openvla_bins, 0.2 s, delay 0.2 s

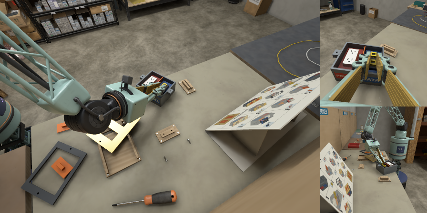R -7 -81 654, 52 -32 79, 81 47 -34, 17. Base. Camera 570, -1 -57 -82

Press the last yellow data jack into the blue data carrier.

128 131 131 128 128 128 0 128 128 128
